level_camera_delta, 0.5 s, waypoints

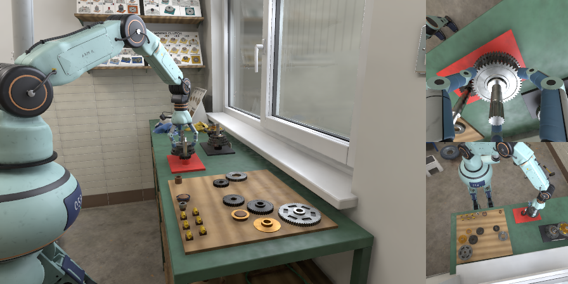R -144 316 1195, 0 100 0, 69 0 72, 81, tips 0 -48 146, 41 24 146, -43 24 146. Base. Camera 403, 0 26 97, 100 2 0

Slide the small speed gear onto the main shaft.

R500510500500500500486t500509499i488493498m513493498 B500500500
